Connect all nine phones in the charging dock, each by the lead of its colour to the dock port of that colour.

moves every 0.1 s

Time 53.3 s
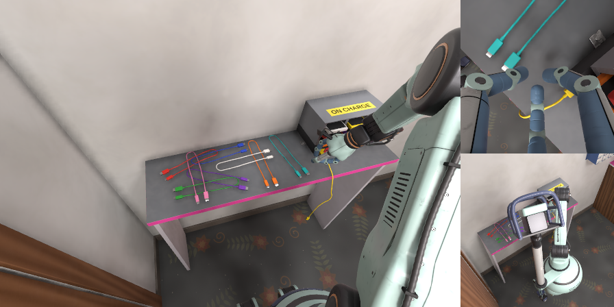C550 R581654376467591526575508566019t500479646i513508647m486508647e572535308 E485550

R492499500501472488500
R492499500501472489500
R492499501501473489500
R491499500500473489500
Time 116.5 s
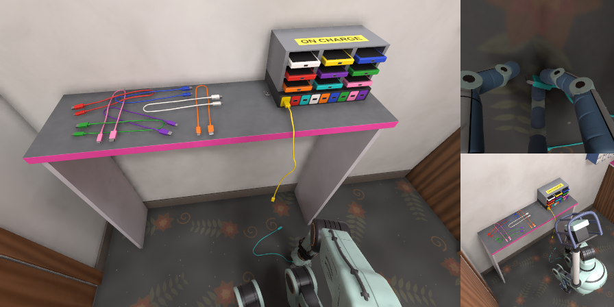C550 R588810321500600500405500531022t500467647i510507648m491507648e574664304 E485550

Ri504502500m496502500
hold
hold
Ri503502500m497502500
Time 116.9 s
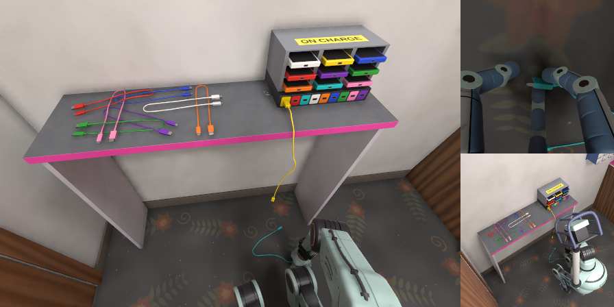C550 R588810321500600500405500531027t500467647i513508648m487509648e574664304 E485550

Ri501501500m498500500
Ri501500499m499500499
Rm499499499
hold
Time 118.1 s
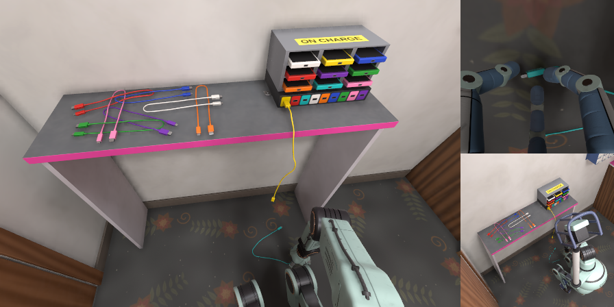C550 R585804322500600500405500531029t500467647i515509647m485509647e573656310 E485550

R499499499
hold
hold
hold
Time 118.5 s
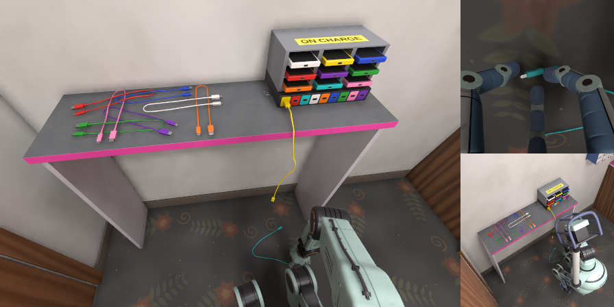C550 R585803322500600500405500531029t500467647i515509647m485509647e573656310 E485550

R499501500500493500500
R497501501500485500500
R496500501500483500500
R497500501500483500500
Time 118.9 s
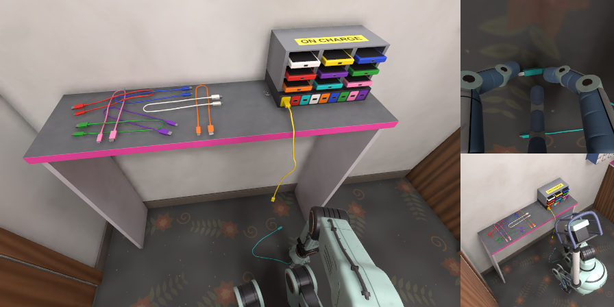C550 R584804322500600500401500514029t500467647i515509647m485509647e572656311 E485550

R497500500500482500500
R497500500501483501500
R497500501501483501500
R497501501500483500500
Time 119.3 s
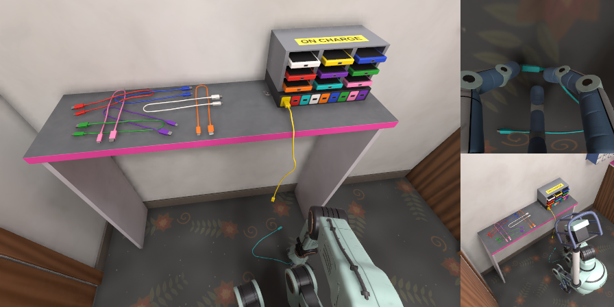C550 R582804322500600500401500487029t500467647i515509647m485509647e571656311 E485550

R497501501500483500500
R497501500500484500500
R498502500500490500500
R499504500
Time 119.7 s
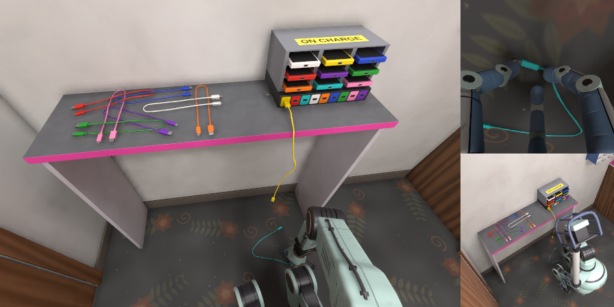C550 R581804322500600500406500466029t500467647i515509647m485509647e570656311 E485550

R500505500
R500504500
R501504501
R502505501
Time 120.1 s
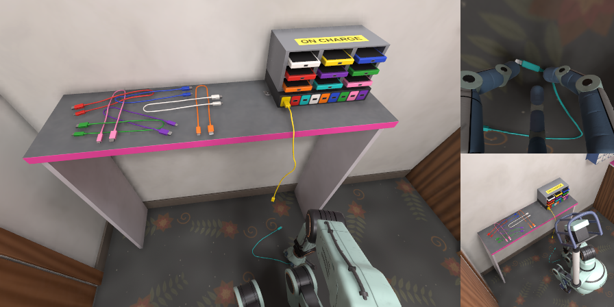C550 R581806322500600500406500466029t500467647i515509647m485509647e570659309 E485550

R503505501
R503504501
R503503501
R502503501
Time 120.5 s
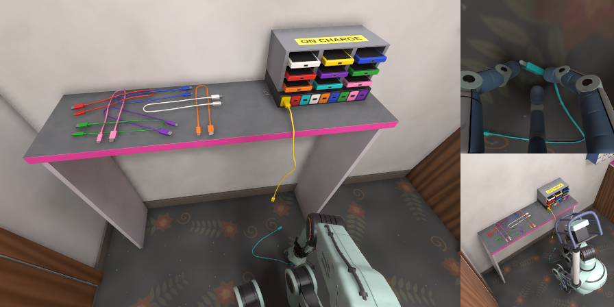C550 R583808323500600500406500466029t500467647i515509647m485509647e571661307 E485550

R501502500
hold
Ri500499500
hold
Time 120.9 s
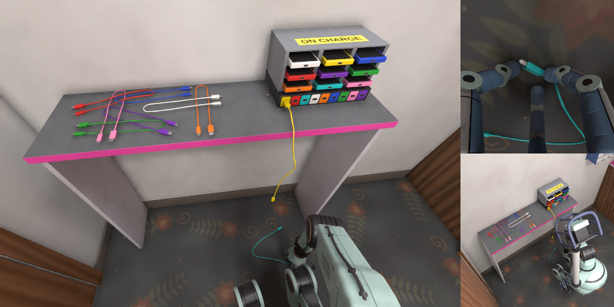C550 R583808323500600500406500466029t500467647i515509647m485509647e571661307 E485550

hold
Ri500499500
hold
hold
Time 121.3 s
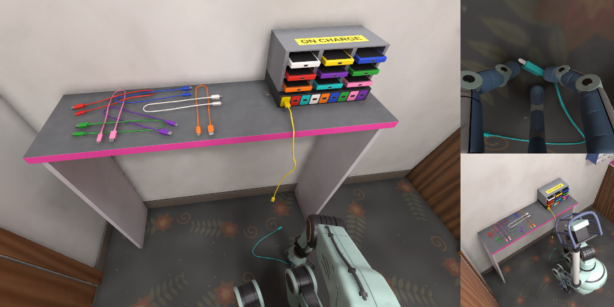C550 R583808323500600500406500466029t500467647i515508647m485509647e571661307 E485550

Ri499501500
hold
R500499500i499502500
R499498498i500501500
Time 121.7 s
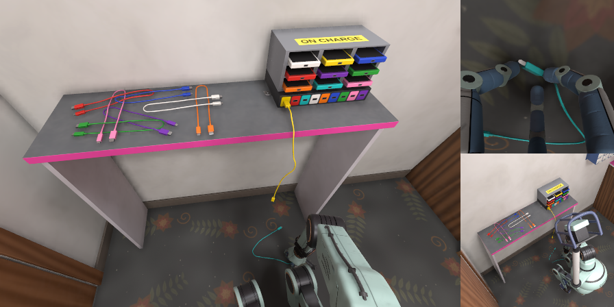C550 R583808323500600500406500466029t500467647i514509647m485509647e571661307 E485550

R499497497500502500500i500499500
R499497498500509500500
R499498499500512500500
R500500498500507500500
